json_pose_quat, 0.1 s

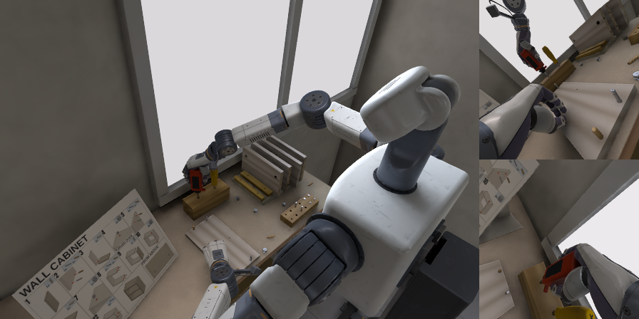R 681 16 165, 2 1 -100, 82 57 2, 36, tips 11 23 124, 21 73 125, 5 75 125, -13 69 121, -28 71 109. L 442 113 34, 37 -22 -90, -78 45 -43, 1, tips 15 -40 124, 24 -56 125, 6 -56 125, -10 -41 66, -21 -39 59. Base. Camera -71 545 1031, 54 -55 -64, -69 -73 4
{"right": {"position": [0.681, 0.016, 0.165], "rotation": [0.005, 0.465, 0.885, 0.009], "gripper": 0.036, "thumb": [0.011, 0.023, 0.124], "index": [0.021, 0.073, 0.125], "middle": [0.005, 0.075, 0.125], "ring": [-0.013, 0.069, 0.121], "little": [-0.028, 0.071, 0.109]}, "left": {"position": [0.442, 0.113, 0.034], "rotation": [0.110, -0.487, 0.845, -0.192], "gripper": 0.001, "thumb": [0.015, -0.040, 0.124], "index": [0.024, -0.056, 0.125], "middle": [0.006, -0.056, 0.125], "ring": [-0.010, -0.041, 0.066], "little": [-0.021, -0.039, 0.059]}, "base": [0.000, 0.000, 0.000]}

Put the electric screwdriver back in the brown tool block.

{"right": {"position": [0.683, 0.016, 0.158], "rotation": [0.007, 0.465, 0.885, 0.009], "gripper": 0.021, "thumb": [0.014, 0.056, 0.112], "index": [0.020, 0.054, 0.120], "middle": [0.004, 0.062, 0.121], "ring": [-0.012, 0.069, 0.121], "little": [-0.028, 0.072, 0.109]}, "left": {"position": [0.441, 0.115, 0.024], "rotation": [0.109, -0.488, 0.846, -0.188], "gripper": 0.020, "thumb": [0.013, -0.021, 0.127], "ring": [-0.010, -0.041, 0.065], "little": [-0.021, -0.039, 0.060]}}
